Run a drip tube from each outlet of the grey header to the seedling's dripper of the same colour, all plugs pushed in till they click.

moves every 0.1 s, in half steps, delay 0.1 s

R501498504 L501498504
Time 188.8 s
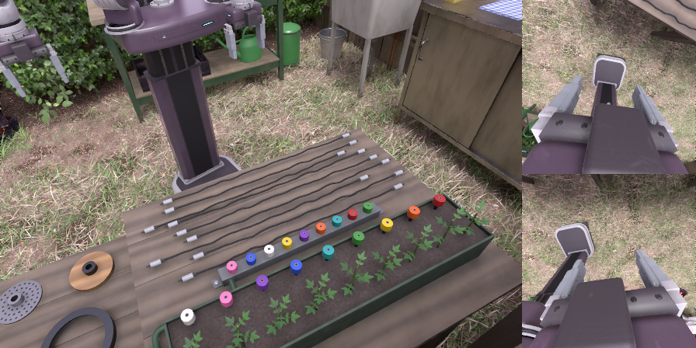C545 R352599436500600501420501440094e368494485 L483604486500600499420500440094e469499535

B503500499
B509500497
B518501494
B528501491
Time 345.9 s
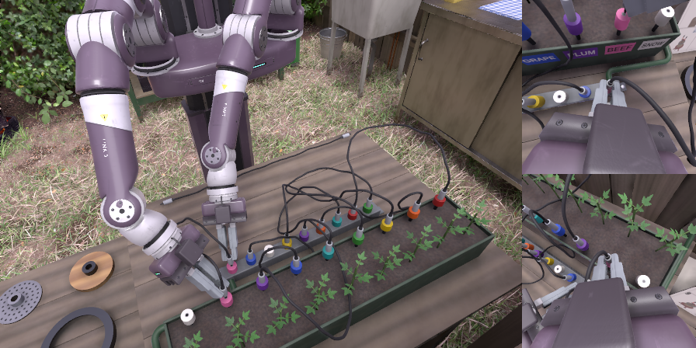C545 R474643315561574471457500410011e432550380 L473658339506573432400500492011e487571429

hold
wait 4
R503498503 L501500501
R503500503 L501504501
R503504503 L501506504
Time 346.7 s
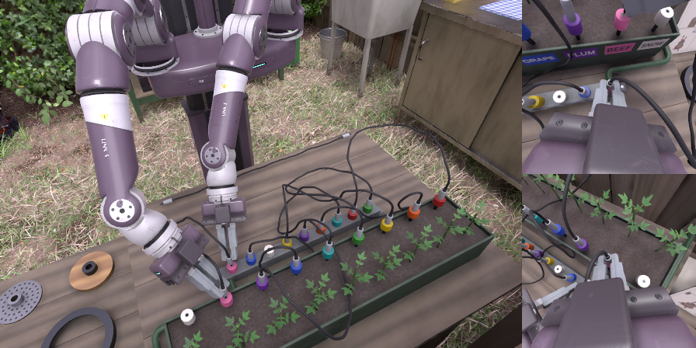C545 R474643315561574471457500410011e432550380 L473658339506573432400500491011e487571429

R500508503 L501508504
R500510503 L500510503
R501514504 L501514501
R501522504 L501520501
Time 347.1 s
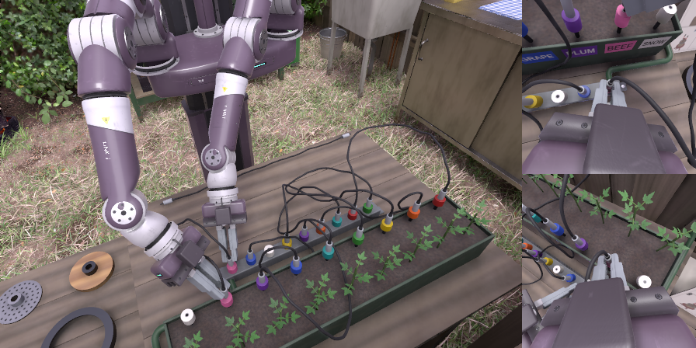C545 R474645315561573470457499410011e432552379 L473660339506572431400501491011e487573429

R501528504 L501526501
R503532503 L501530501504500502500
R503538503505500506500 L501536501
R503538503 L501538501507502502500
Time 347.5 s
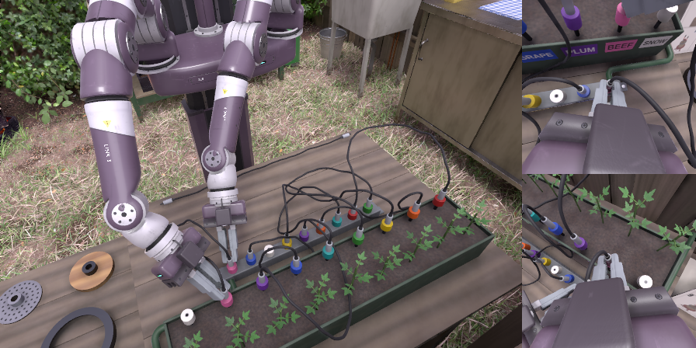C545 R474647315562572469457498410011e432555379 L473661340507571430400500491011e487576429

R503536503 L501532501
hold
L501532501
hold
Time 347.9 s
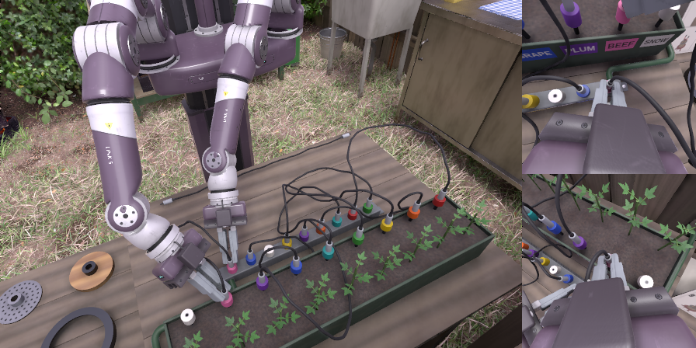C545 R474647315562572469457498410011e432556378 L473661340507571429400500491011e487577429

R503532503 L501530501
R503524503 L501524501
R503514503 L501516501
R501504504505500503500 L501508501
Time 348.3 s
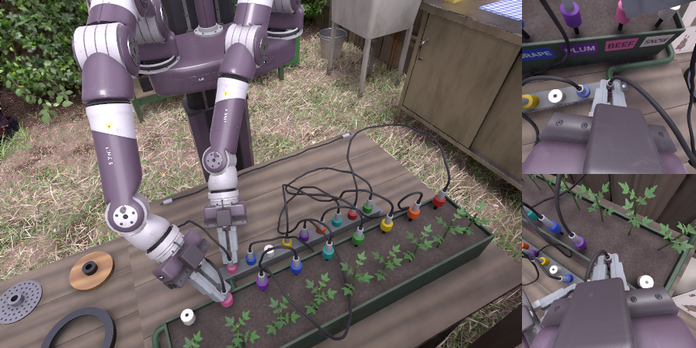C545 R474647315562573470457499410011e432555378 L473661339506571430400500491011e487576429

R501496504 L501500501503500500500
R501496504501500501500
hold
hold
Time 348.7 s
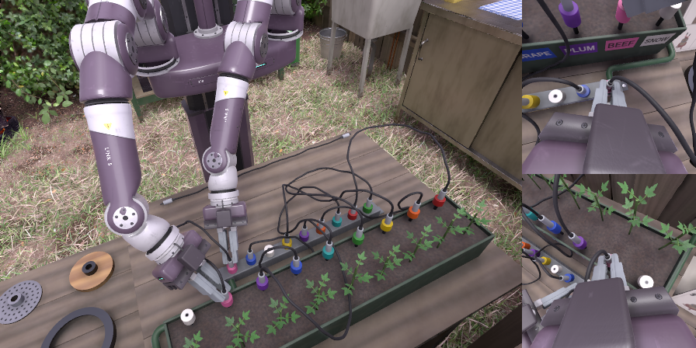C545 R474647315561574471457500410011e432554379 L473661339506572431400500491011e487575429

R501496504500498500511 L501500501500500500511
hold
hold
L501498504
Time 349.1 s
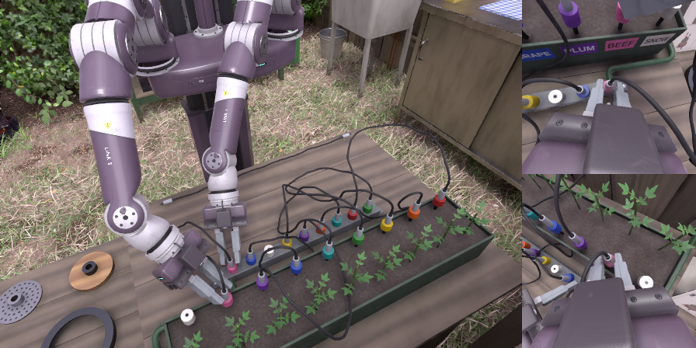C545 R474647315561574471458500409022e432553379 L473662339506572431400500491022e487575429

R497492505 L501490510
R488480508499500501500 L499478517500502500500
R478462514496498504500 L498456528500504494500
R466446519494494511500 L499430538504508486500
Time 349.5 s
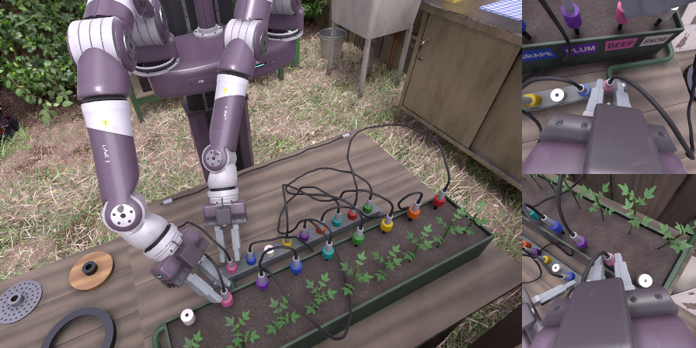C545 R472644315561574471458499409022e431548380 L473659341506573431400501492022e487570432

R464434519489492518503 L501410543504512478500
R468434518487490522503 L504400540504514472500
R473440521486490526500 L513402539507514469503
R476448527487490528500 L526410544512514468500
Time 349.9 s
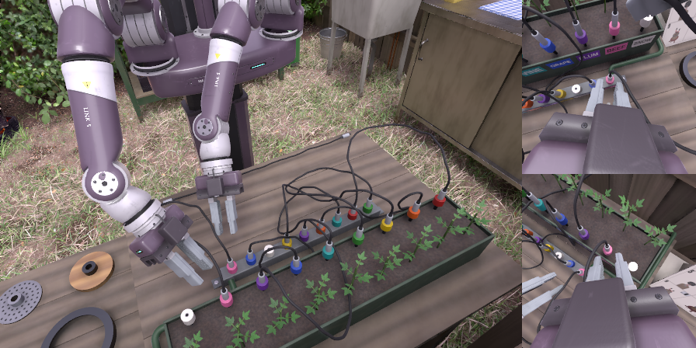C545 R464631319553579468464486408025e430533387 L473639350512573432402518502022e486548437

R475458538489490529500 L542426559513514467500
R472470552489490529500 L557444572516512467500
R470480562490492531503 L568462584517508468500
R470488565491492532500 L572474589520508469500
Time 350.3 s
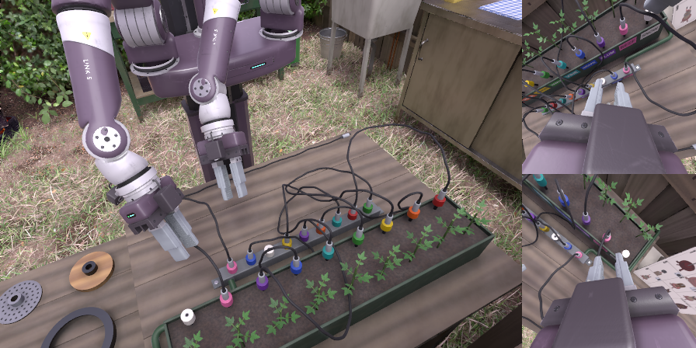C545 R458623328538585463476471407028e431521397 L482625363523575438409539514025e489531445

R470494565491492532500 L574486592523506469503
R468500566493494531500 L576492590526506472500
R468502566496494531500 L576496590528506475500
R469502568497494532500 L576498593530504476500
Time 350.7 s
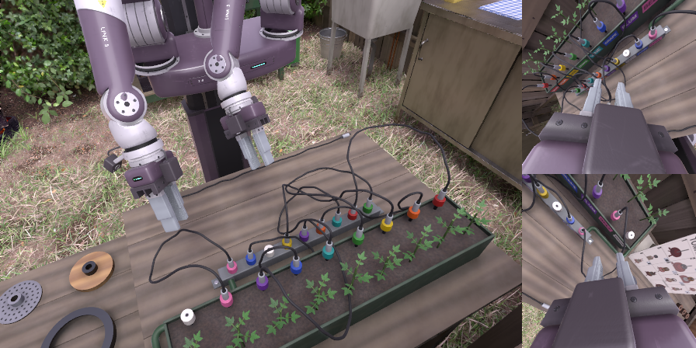C545 R451622342520589459488461409028e432514407 L498622382535578449420554527028e494522451

R469504568498494534503 L576500596531504478500
R469506568500496533500 L574502595532504482500
R468508569502496533500 L574506595533504483500
R468510569502494533500 L574508595535504485500
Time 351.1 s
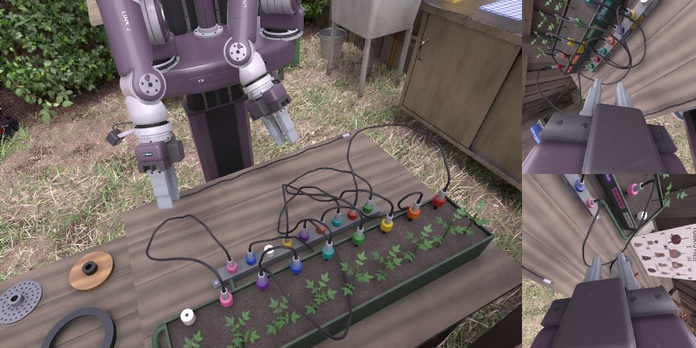C545 R444623356500591459502459409031e436508410 L513623401545582465430557543028e499516455

R468514566504494534500e512496505 L573512593535504485500e516482485
R468518566505496533500 L570516593536504486500
R469524568505496533500 L570522593536506486500
R468530566507494532500 L569528592536506489500
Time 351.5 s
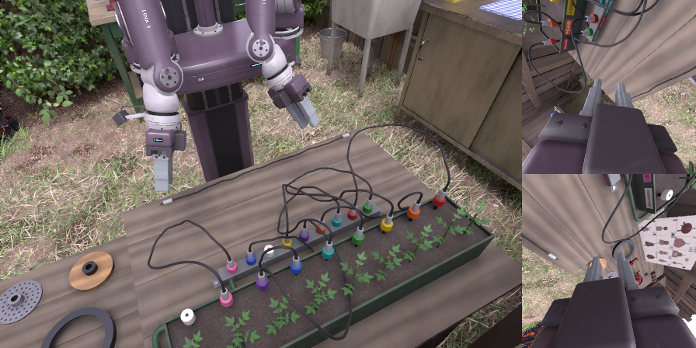C545 R437626370480590461515463408031e442509412 L529626421553584485437550560028e503514453

R471536564508494530500 L567534590536506489500
R471542564508494530500 L565540590537508491500
R471548561508494530500 L561548585536508492500
R473556557508494530500 L557554581534508493500
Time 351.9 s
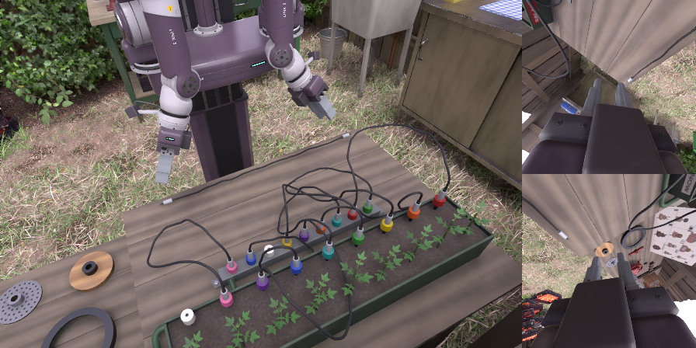C545 R431634383461585464527473408031e452518409 L543635439558581504444536575028e510521448

R473564554510494529500 L554562575534510493500
R475570550510492529500 L550568571536510495500
R476576545510492529500e591616464 L545574565536510495500e524552479
R479578540511492528500 L539580559536510495500
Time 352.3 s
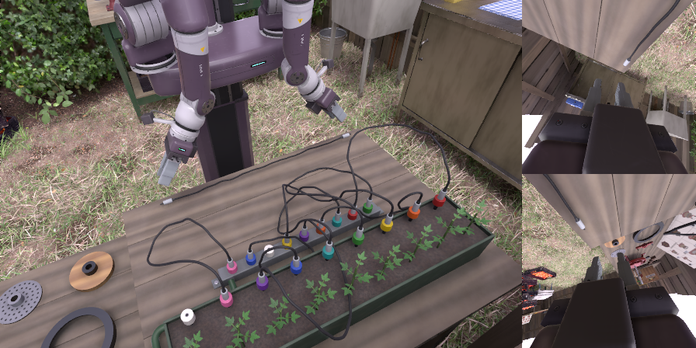C545 R425649394444576467537487408031e468540404 L555649455562576520451517585028e519539442

R483578534510492523500 L533580549530510495500
R484568527508494517500 L522568539521508497500
R487552522505496509500 L513550529511506498500e528568472
R492530512 L508530517
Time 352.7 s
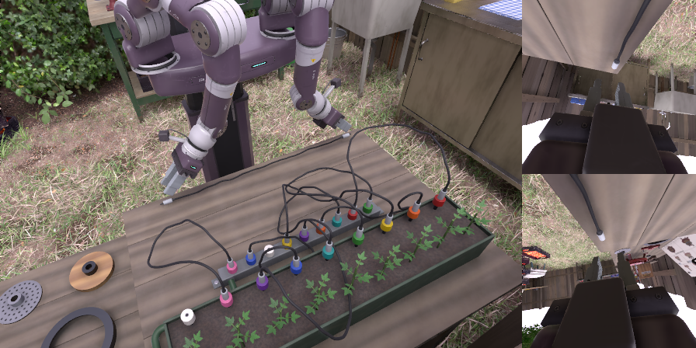C545 R421665400434568468542499409031e477561405 L562665464566569531456501590028e526558437

R497514505 L502514509
R498504504500500500500 L500504503500500500500
hold
hold
